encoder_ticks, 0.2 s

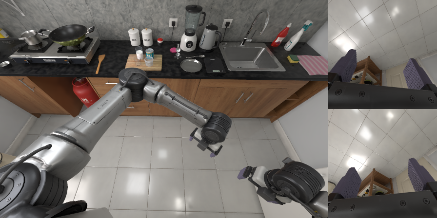R joints 78 45 -90 115 -101 86 -110, 459 -185 1146, 0 0 -100, 0 -100 0, 94. L joints 80 24 -93 107 80 -87 83, 459 41 1146, 0 0 -100, 0 -100 0, 94. Torso joints 549. Base. Head 42 56. Camera 213 48 1686, 42 37 -83, 67 -74 0
2937,2565,1024,3356,897,3024,795,94,2961,2322,995,3261,2954,1062,2993,94,549,0,0,2048,2526,2684

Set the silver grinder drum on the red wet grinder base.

2937,2564,1024,3356,897,3024,795,94,2961,2323,995,3262,2954,1063,2994,94,549,0,0,2026,2526,2684
